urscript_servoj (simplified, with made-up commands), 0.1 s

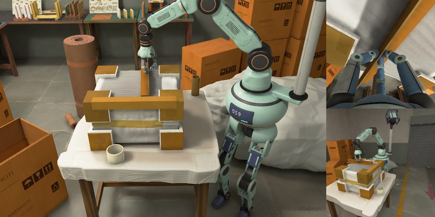R joints 58 37 80 5 60 -19, 312 -489 170, 0 1 -100, 76 -65 0, 4, tips 0 -12 147, 7 5 148, -8 5 147. Torso joints 313. Base. Camera 1307 652 884, -59 -60 -54, -71 70 -1
servoj([1.0056, 0.6487, 1.4033, 0.0855, 1.0504, -0.3334])
rq_move(248)
set_thumb([0.000, -0.012, 0.147])
set_index([0.007, 0.005, 0.148])
set_middle([-0.008, 0.005, 0.147])
set_torso([0.313])
set_base([0.000, 0.000, 0.0000])

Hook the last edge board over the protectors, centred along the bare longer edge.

servoj([1.0064, 0.6395, 1.3980, 0.0848, 1.0647, -0.3329])
rq_move(244)
set_thumb([0.000, 0.008, 0.135])
set_index([-0.015, -0.009, 0.129])
set_middle([0.014, -0.008, 0.130])
set_base([0.000, 0.000, -0.0002])
